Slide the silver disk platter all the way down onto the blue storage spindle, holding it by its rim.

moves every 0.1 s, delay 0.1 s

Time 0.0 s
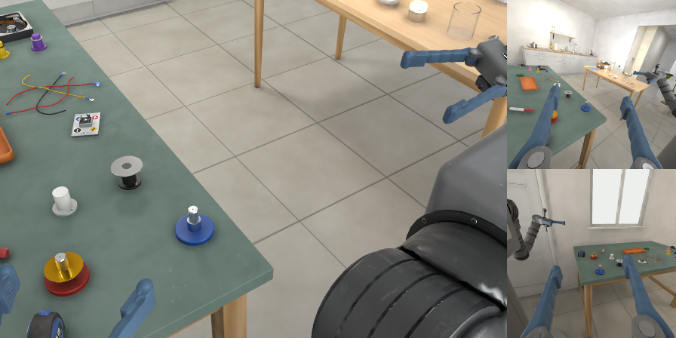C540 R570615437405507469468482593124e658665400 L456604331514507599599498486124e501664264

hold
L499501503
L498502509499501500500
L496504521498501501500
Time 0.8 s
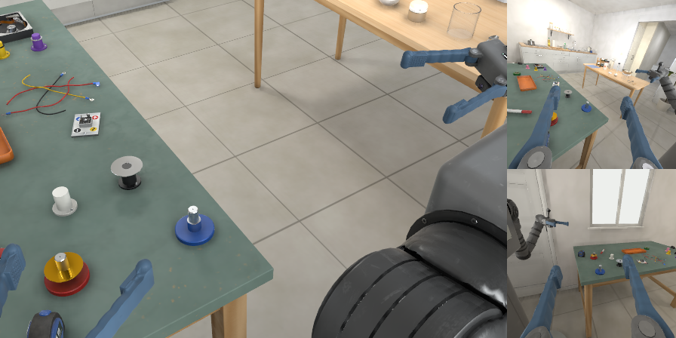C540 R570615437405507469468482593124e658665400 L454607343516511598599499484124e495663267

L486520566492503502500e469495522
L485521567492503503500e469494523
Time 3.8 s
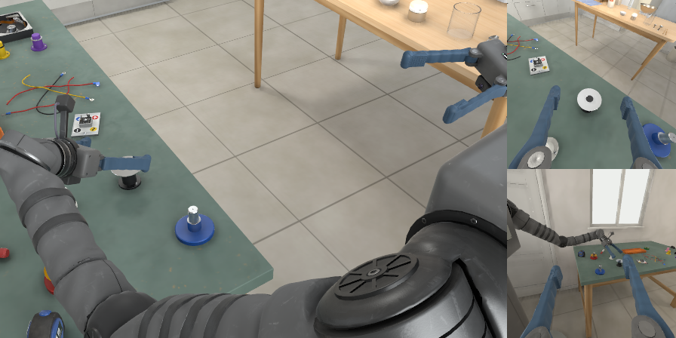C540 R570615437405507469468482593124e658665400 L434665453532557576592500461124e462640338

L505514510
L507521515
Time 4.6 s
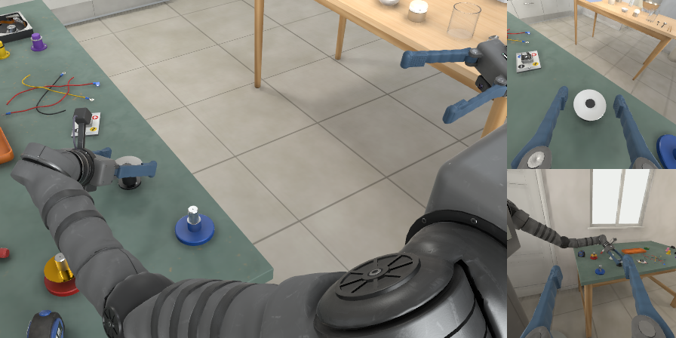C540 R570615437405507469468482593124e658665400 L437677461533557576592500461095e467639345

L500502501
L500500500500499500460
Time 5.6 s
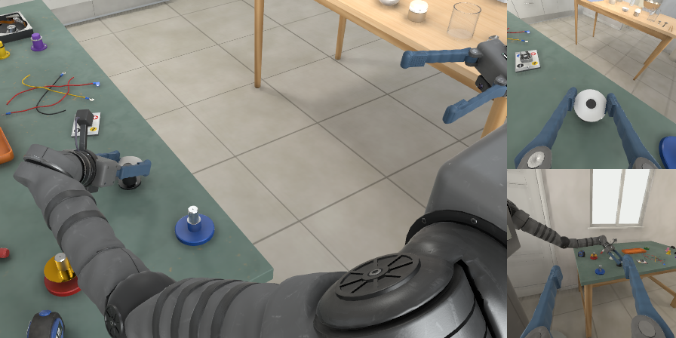C540 R570615437405507469468482593124e658665400 L437678461532557576592500461060e467639345

L503481497
L505476495
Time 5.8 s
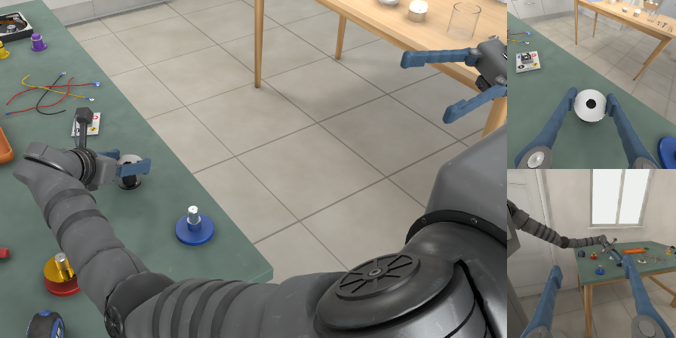C540 R570615437405507469468482593124e658665400 L438675461532557576592500461060e467640345

L507477493
L508483493
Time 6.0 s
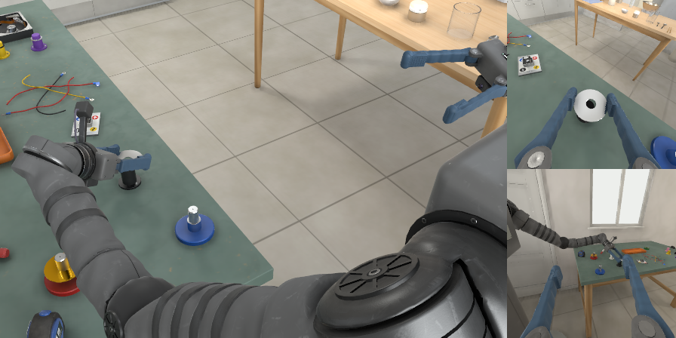C540 R570615437405507469468482593124e658665400 L438671460532557576592500461060e466641343

L506490495
hold
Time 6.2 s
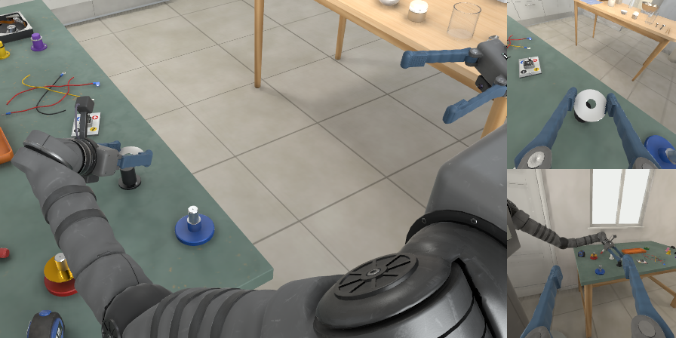C540 R570615437405507469468482593124e658665400 L440669459532557576592500461060e466642341

hold
hold
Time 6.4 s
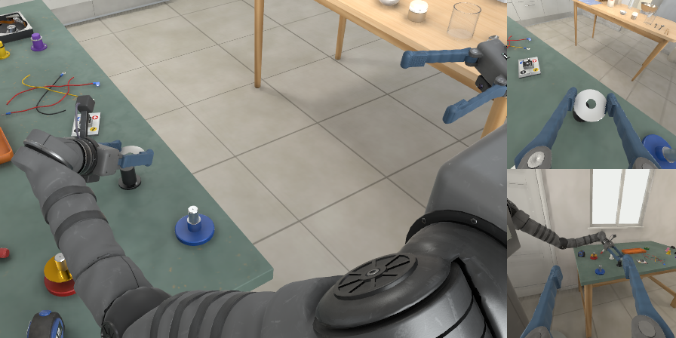C540 R570615437405507469468482593124e658665400 L440669458532557576592500461060e466642341

hold
L504499497
L509498492
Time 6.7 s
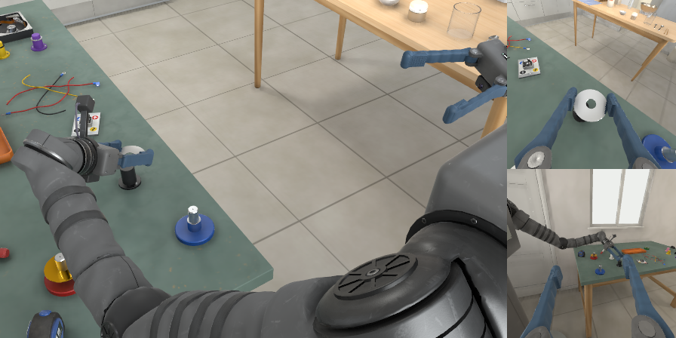C540 R570615437405507469468482593124e658665400 L440669458532557576592500461060e466642341

L518498484
L526497476e509525471
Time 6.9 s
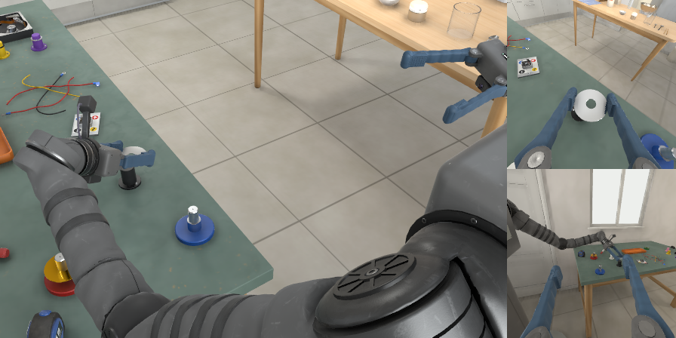C540 R570615437405507469468482593124e658665400 L442668456532557576592500461060e467644338

L536497467e513530462
L543496460e516532455
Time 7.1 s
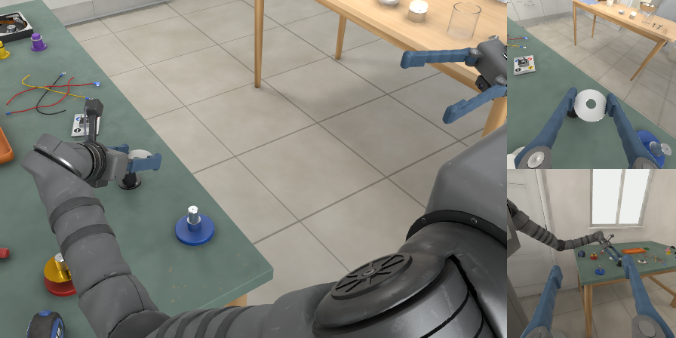C540 R570615437405507469468482593124e658665400 L447668452531557576592500462060e469649332

L548497456e518531451
L550498454e519528450
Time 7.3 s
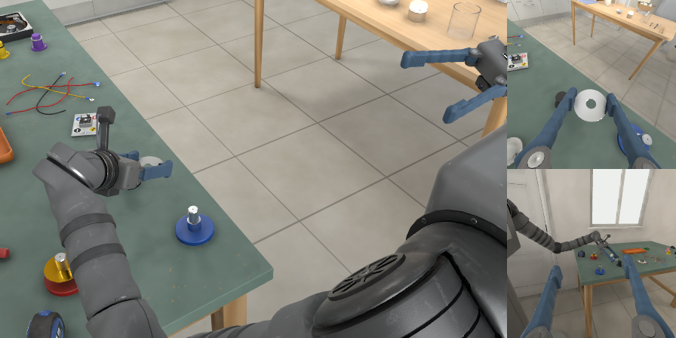C540 R570615437405507469468482593124e658665400 L454667445531557576592501462060e471654324

L550501454e520525452
L548503457e521522455
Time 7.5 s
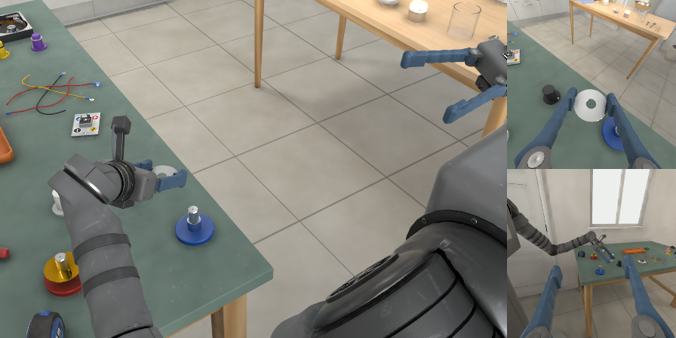C540 R570615437405507469468482593124e658665400 L462667437531557576592501462060e474659316

L539507464e520517462
L530511473e517513471
